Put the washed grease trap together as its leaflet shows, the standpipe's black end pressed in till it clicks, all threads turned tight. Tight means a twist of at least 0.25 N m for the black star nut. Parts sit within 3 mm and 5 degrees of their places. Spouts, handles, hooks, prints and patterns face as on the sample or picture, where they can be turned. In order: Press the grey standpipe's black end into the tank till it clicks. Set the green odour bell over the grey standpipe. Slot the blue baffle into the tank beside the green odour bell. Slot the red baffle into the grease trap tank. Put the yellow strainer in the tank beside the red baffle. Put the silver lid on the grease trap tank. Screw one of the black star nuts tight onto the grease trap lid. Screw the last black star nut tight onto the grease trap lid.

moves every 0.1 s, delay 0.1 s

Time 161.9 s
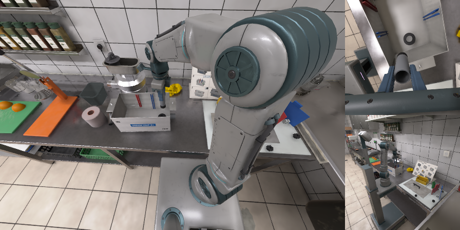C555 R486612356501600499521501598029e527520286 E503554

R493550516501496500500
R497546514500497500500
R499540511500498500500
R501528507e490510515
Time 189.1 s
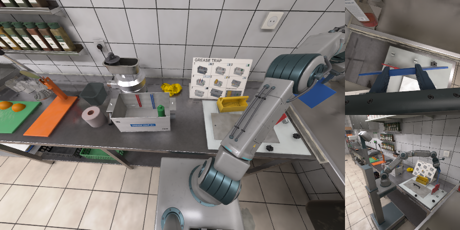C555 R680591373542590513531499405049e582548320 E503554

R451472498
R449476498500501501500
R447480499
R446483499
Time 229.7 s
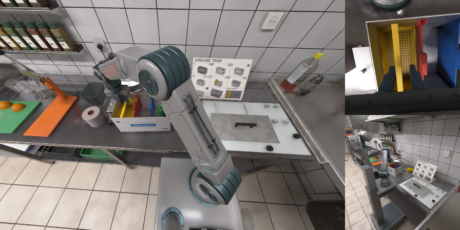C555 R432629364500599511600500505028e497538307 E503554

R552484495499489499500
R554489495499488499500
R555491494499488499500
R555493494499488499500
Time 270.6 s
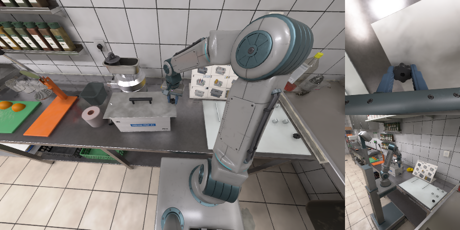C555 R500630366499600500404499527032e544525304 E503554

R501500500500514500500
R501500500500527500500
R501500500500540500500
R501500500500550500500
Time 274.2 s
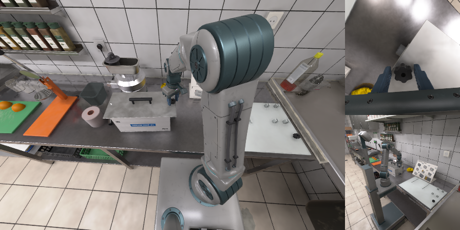C555 R501631366499600499424499435045e522524296 E503554

R500500500500486500500
R500499500500473500500
R500499500500460500500
R500500500500450500500
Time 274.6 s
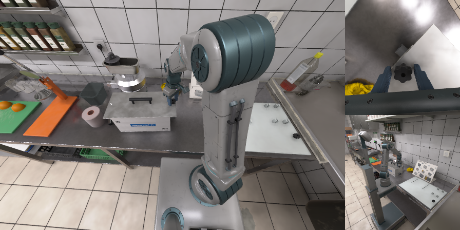C555 R501631366500600499439499421045e522523296 E503554

R500500500500446500500
R500500500500446500500
R501500499500446500500
R501500500500446500500
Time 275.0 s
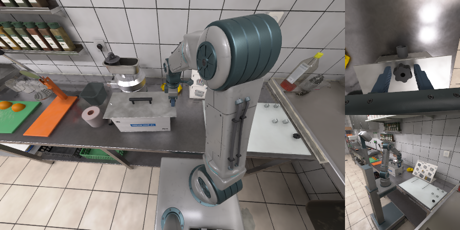C555 R500631366500600499511499401045e525523297 E503554

R500500500500446500500
R500500500500448500500
R500500500500455500500
R500500500500465500500
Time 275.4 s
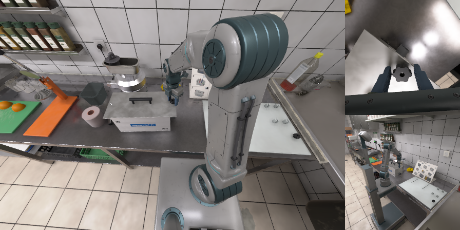C555 R501631366501600499578499438045e528523298 E503554

R500500500500480500500
hold
hold
R500500500500500500484
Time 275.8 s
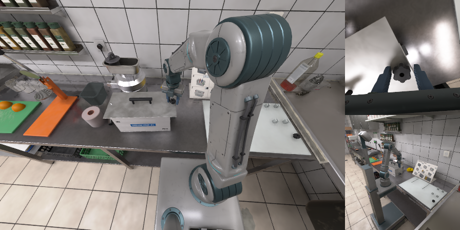C555 R501631366501600499594499467045e529523298 E503554

hold
hold
hold
R501500499500502500500
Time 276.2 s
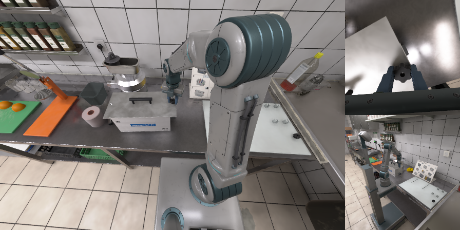C555 R500631366500600499595499467032e529523298 E503554

R501500499500512500500
R501500499500523500500
R501500499500533500500
R501500499500541500500
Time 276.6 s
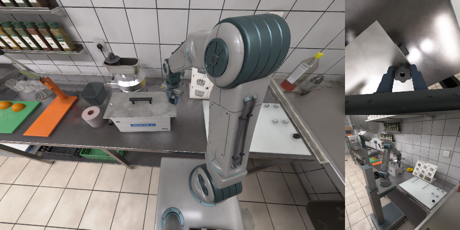C555 R500631366500600499585499447032e528523298 E503554

R501500499500544500500
R501500499500545500500
R501500500500545500500
R501500500500545500500
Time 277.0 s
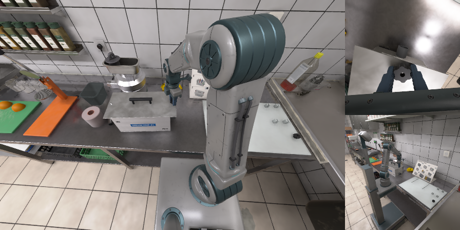C555 R500631366500600499536499407032e526523297 E503554

R501500500500545500500
R501500500500543500500
R501500500500532500500
R501500500500519500500
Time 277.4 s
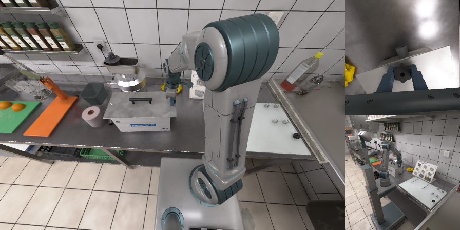C555 R501631366500600499474499403032e524523296 E503554

R501500500500508500500
hold
R501500500500500500500
hold
R501500500500500500513
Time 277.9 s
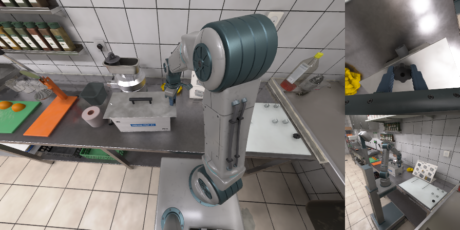C555 R500631366500600499463499407032e523523296 E503554

hold
hold
hold
R499500500500497500500
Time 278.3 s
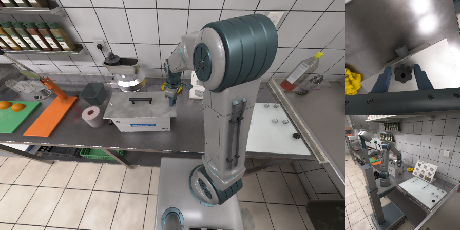C555 R501631366500600499463499407045e523523296 E503554

R499500500500486500500
R500500500500473500500
R501500500500461500500
R500500500500452500500
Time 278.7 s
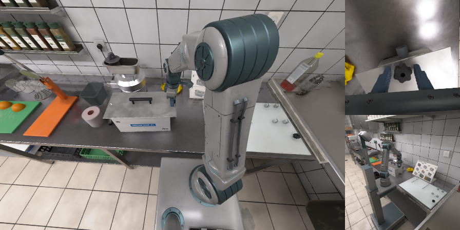C555 R501631366500600499490499401045e524523297 E503554

R500500500500448500500
R500500500500447500500
R501500500500446500500
R500500500500446500500
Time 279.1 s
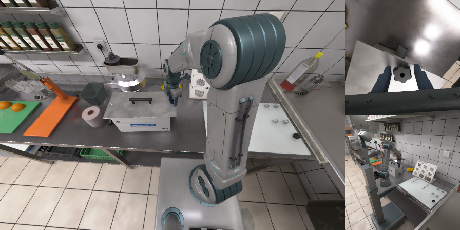C555 R500631366501600499562499422045e526523297 E503554

R500500500500447500500
R500499500500447500500
R500499500500447500500
R500500500500447499500
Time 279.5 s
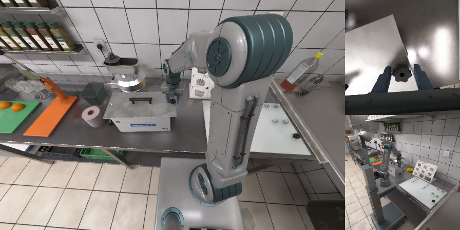C555 R501631366500600500599500489045e529523298 E503554

R500501500500447499500
R500500500499447500500
R501500500499447500500
R501500500500447500500
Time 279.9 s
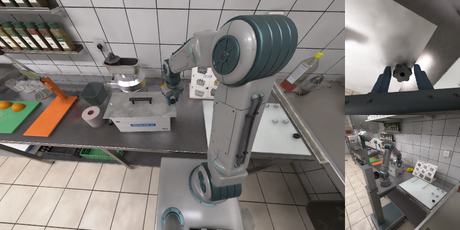C555 R500631366501600499578500563045e532524299 E503554

R500500500500447500500
R500499500500446500500
R500500500500446500500e512501504
R500500500500447500500
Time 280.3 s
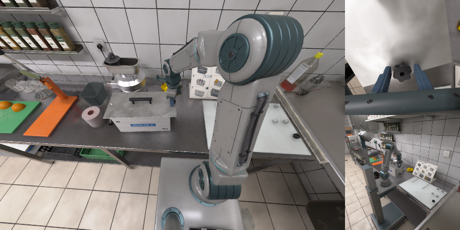C555 R501631366500600500509500600045e535524300 E503554

R500500500500447500500
R500500500500447500500
R500500500500447500500
R500500500500447500500
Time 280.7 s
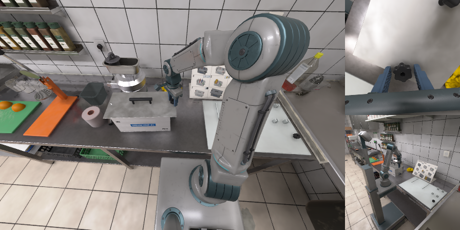C555 R501631366500600500436500576045e540525303 E503554

R500500500500447500500
R500500500500448500500
R501500500500456500500
R500500500500466500500
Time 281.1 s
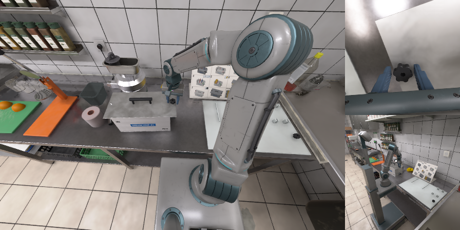C555 R500631366499600500400499510045e545526305 E503554

R500500500500481500500
R500500500500493500500
hold
R500500500500500500484
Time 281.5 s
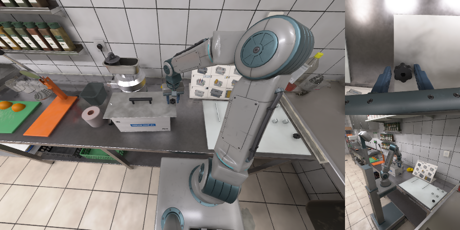C555 R500631366499600500401499485045e547527306 E503554

R500500500
hold
R501500500500501500500
R501500500500503500500
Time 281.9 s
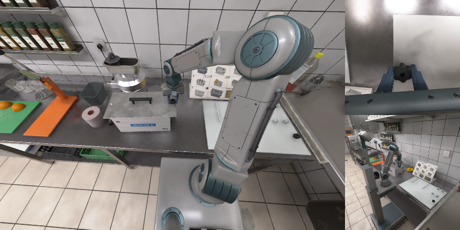C555 R500631366499600500401499485032e547527306 E503554

R501500500500513500500
R501500500500526500500
R501500500500539500500
R501500500500548500500
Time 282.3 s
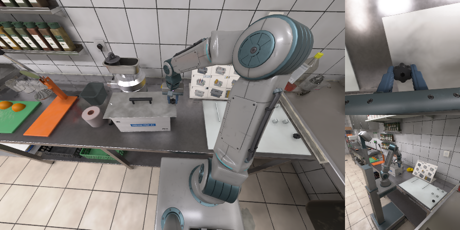C555 R500631366499600500401499512032e546526305 E503554

R501500500500552500500
R501500500500553500500
R501500500500553500500
R501500500501553500500
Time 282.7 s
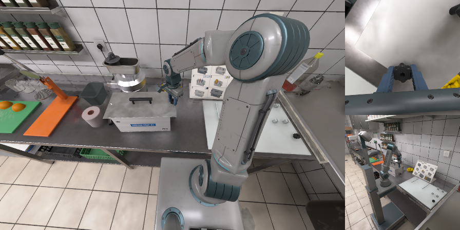C555 R500631366500600500437500578032e541525303 E503554

R501500500501553500500
R501500500501552500500
R501500500501552500500
R501500500501553500500
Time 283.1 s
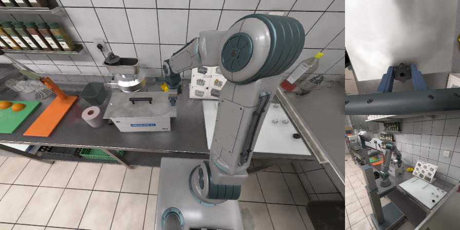C555 R500631366500600500510500600032e537524301 E503554

R501500500501553500500
R501500500501552500500
R501500500501552500500
R501500500501553500500
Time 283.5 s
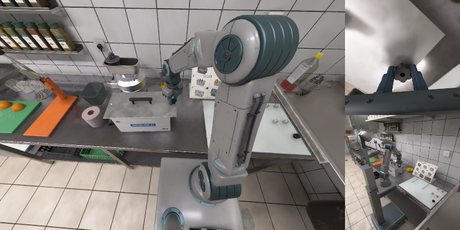C555 R500631366501600499577500564032e533524300 E503554

R501500500501553500500
R501500500501552500500
R501500500500552500500
R501500500500553500500
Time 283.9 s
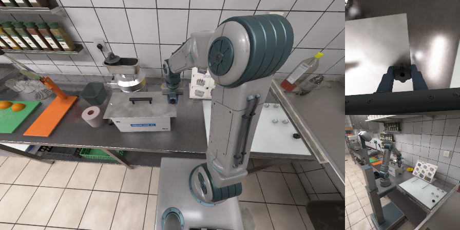C555 R500631366500600499600499491032e530523299 E503554

R501500500500553500500
R501500500500552500500
R501500500500552500500
R501500500500550500500
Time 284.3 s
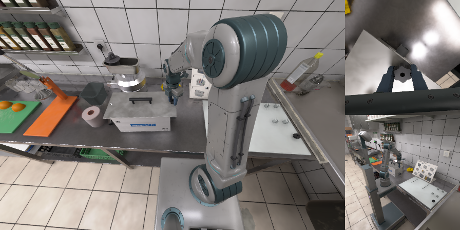C555 R500631366500600499564499423032e527523298 E503554

R501500500500538500500
R501500500500523500500
R501500500500510500500
R501500500500503500500
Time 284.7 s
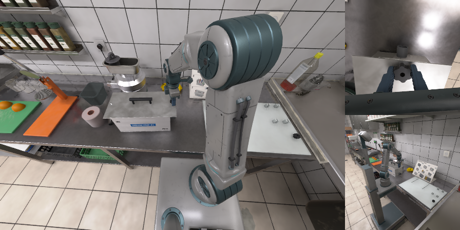C555 R500631366500600499521499402032e525523297 E503554

hold
hold
R501500500500513500500
R501500500500527500500
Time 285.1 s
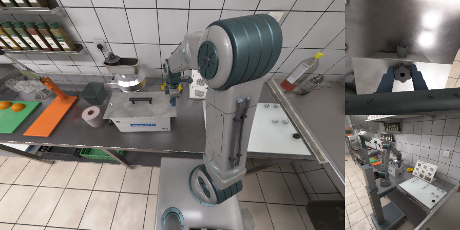C555 R500631366500600499518499402032e525523297 E503554

R501500500500538500500
R501500500500547500500
R501500500500552500500
R500500500500551500500
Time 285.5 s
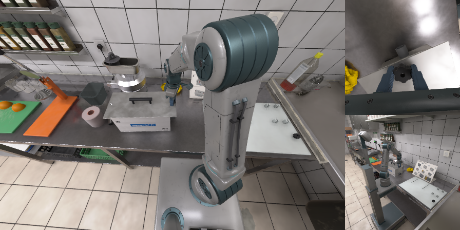C555 R501631366499600499461499408034e523523296 E503554

R500500500500538500500
R500500501500524500500
R500500501500512500500
R500500501500505500500
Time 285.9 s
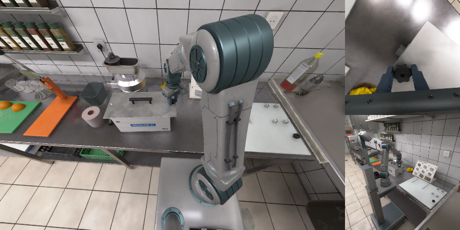C555 R500631366499600499423499436035e522524296 E503554

hold
hold
R501500500500500500512
hold
hold
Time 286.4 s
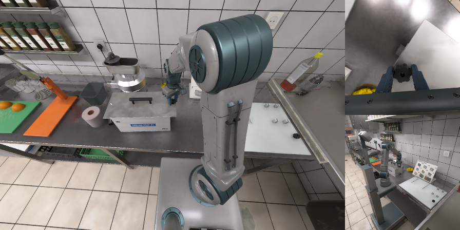C555 R501631366500600499422499437044e521524295 E503554

hold
hold
hold
R500494500
R500488500
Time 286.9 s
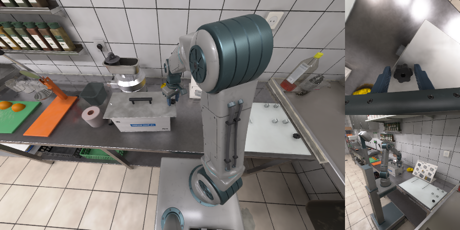C555 R501631366500600499422499437046e521524295 E503554

R502484500
R505484499
R516487497500498500500
R529491494500496500500
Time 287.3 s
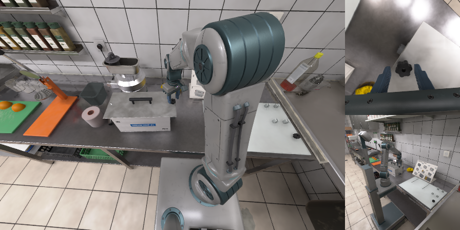C555 R502625366500600499422499437046e523522293 E503554

R541494492500492500500
R549497491500489500500
R553499491500486500500
R554499490499484500500
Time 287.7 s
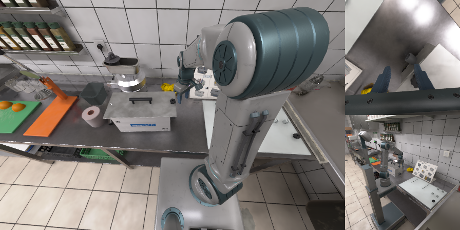C555 R518622363499600500429499429046e530520287 E503554

R554500490499483499500
R554501490500483499500
R554502490500483500500
R554502490500484500500
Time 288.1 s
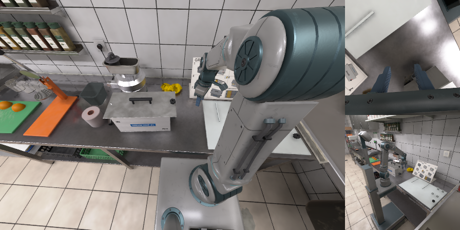C555 R541622359500600499449499414046e536518284 E503554

R554503490500484499500
R553503490500483499500
R553504491500483500500
R554504491500483500503
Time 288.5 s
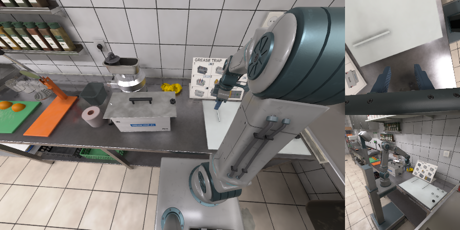C555 R564624355500600499471499404046e541518284 E503554

R554505490500483499500
R553505490500483499500
R553505491500483499500
R554505491500483500500
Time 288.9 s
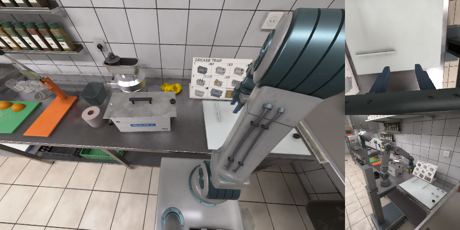C555 R587626351500600499496499400049e546520289 E503554

R553506490500483500500
R553507490500483499504
R553507491500483499500
R554507491500483500500
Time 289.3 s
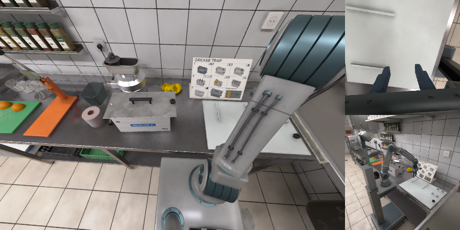C555 R610628347500600499521499402053e554523297 E503554

R553508490500483500500
R553508490500484499500
R552509491500484499500
R553510490500483500500
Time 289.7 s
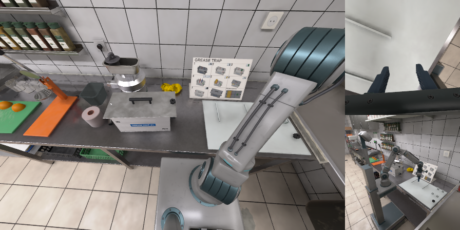C555 R633632343500600499544499410053e567529303 E503554

R553510490500483500500
R553511490500483499500
R551512491500483499500
R552513490500484499500
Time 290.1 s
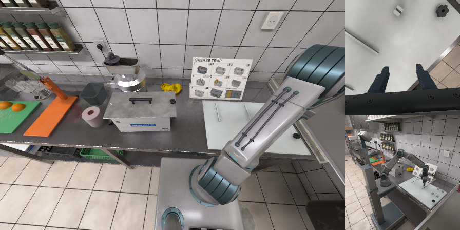C555 R656636339500600499565500424053e584539306 E503554

R552515490501484500500
R551517491501484500500
R550520491500484499500
R547523492500485499500
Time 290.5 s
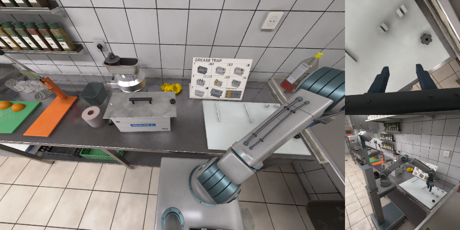C555 R678643335499600500582501442053e601553306 E503554

R539526493500489499500
R530527494500493500500
R518521497
R508515499501499499500
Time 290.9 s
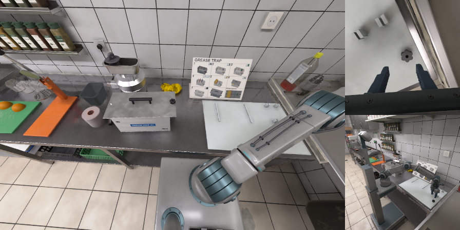C555 R695654331499600499590500457053e616570304 E503554

R501507501
hold
hold
hold
